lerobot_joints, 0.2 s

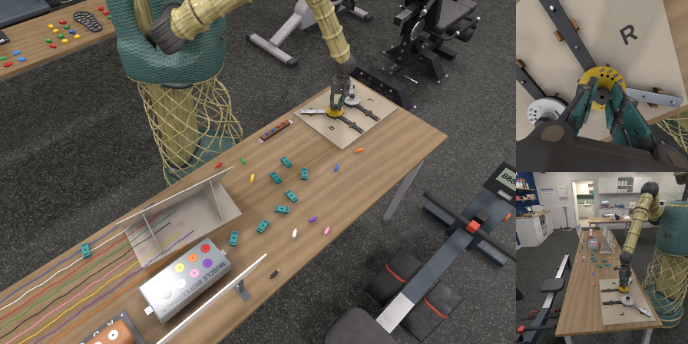R joints 124 -19 8 93 8 -29 91, 753 18 66, 0 0 -100, -98 -21 0, 24. Torso joints 687. Base. Camera 772 -1347 1232, -18 59 -79, 96 29 0
{"j1.pos": 124.0, "j2.pos": -18.9, "j3.pos": 7.9, "j4.pos": 93.1, "j5.pos": 7.7, "j6.pos": -29.2, "j7.pos": 91.2, "grip.pos": 21, "t1.pos": 686.7, "forward.pos": 0.0, "left.pos": 0.0, "turn_left.pos": 0.0}

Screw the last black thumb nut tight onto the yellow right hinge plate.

{"j1.pos": 123.8, "j2.pos": -19.1, "j3.pos": 7.8, "j4.pos": 93.2, "j5.pos": 8.2, "j6.pos": -28.9, "j7.pos": 100.5, "grip.pos": 0, "t1.pos": 686.9, "forward.pos": 0.0, "left.pos": 0.0, "turn_left.pos": 0.0}
